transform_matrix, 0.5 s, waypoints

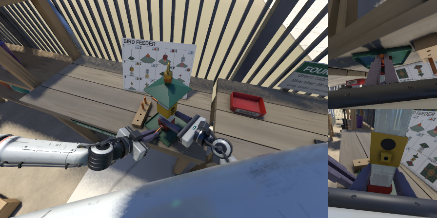R 424 -89 95, 80 55 -24, 57 -82 0, 52. L 374 -20 34, 44 -63 -65, 82 57 0, 11. Base. Head -12 54. Camera 142 -16 541, 58 -12 -81, -21 -98 0
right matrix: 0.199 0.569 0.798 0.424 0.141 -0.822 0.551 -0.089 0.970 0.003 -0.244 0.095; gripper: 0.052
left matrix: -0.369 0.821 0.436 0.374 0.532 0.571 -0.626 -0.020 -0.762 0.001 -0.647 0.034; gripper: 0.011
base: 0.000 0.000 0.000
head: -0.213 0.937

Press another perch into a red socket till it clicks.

right matrix: 0.197 0.570 0.797 0.424 0.144 -0.821 0.552 -0.089 0.970 0.006 -0.244 0.097; gripper: 0.045
left matrix: -0.368 0.820 0.438 0.378 0.529 0.572 -0.626 -0.026 -0.764 0.002 -0.645 0.035; gripper: 0.000
